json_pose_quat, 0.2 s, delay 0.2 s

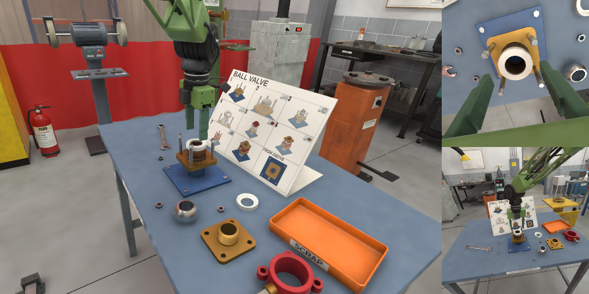R 956 168 152, 0 0 -100, -50 -86 0, 70. Base. Camera 394 -186 466, 79 39 -48, 46 -89 5
{"arm": {"position": [0.956, 0.168, 0.152], "rotation": [0.000, 0.965, -0.261, -0.001], "gripper": 0.070}, "base": [0.000, 0.000, 0.000]}

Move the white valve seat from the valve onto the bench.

{"arm": {"position": [0.955, 0.168, 0.125]}}
